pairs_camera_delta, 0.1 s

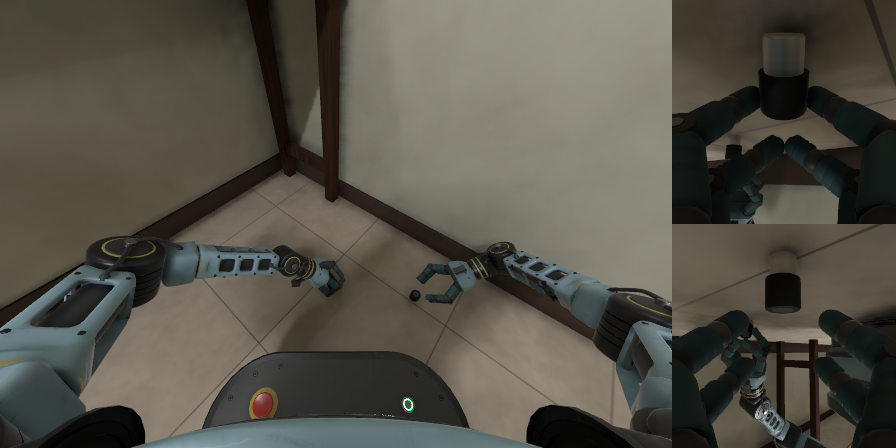R 279 197 685, -81 48 35, 17 76 -63, 44, tips 19 -30 131, 19 30 131, -19 30 131, -19 -30 131. L 5 185 733, 61 41 68, -21 -74 64, 25, tips 19 20 131, 19 -21 131, -19 -7 127, -19 9 127. Base. Head 0 50. Camera 731, 0 -64 -77

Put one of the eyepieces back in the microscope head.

R: grip=+1 thumb thumb_x=+0 thumb_y=+0 thumb_z=+0 index index_x=+0 index_y=+0 index_z=+0 middle middle_x=+0 middle_y=+0 middle_z=+0 ring ring_x=+0 ring_y=+1 ring_z=+0 | L: position x=-3 y=-2 z=-4 rotation rx=+1.4 ry=+10.2 rz=+0.6 grip=-14 thumb thumb_x=+0 thumb_y=-8 thumb_z=-2 index index_x=+0 index_y=+14 index_z=-5 middle middle_x=+0 middle_y=+0 middle_z=+0 ring ring_x=+0 ring_y=-1 ring_z=-1 | base forward=+0 left=+0 turn_left=+0.0 | head pan=-0.1 tilt=+0.0
